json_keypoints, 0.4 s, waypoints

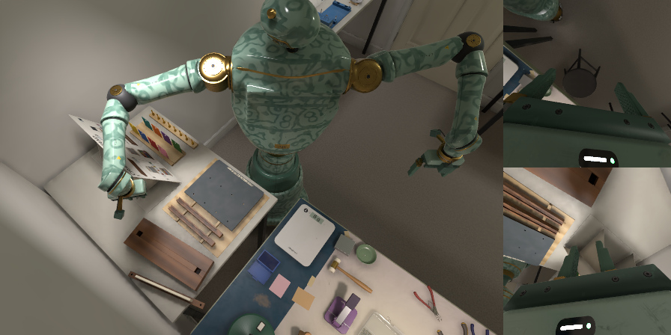R 382 -522 207, -22 -8 -97, 23 -97 3, 33. L 267 526 216, 0 0 -100, 0 100 0, 110. Base. Camera 805 -100 1156, -50 -2 -87, -3 100 0
{"right": {"points": [408.7, -512.2, 323.2, 376.0, -496.6, 205.8, 387.9, -547.8, 207.5]}, "left": {"points": [267.1, 526.0, 336.0, 267.1, 591.0, 216.0, 267.0, 461.0, 216.0]}, "base": [0.0, 0.0, 0.000]}

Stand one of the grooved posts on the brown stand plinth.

{"right": {"points": [378.1, -472.8, 384.3, 380.6, -450.3, 263.6, 399.3, -499.5, 266.3]}, "left": {"points": [267.2, 525.9, 336.0, 267.3, 590.9, 216.1, 267.1, 460.9, 216.0]}}
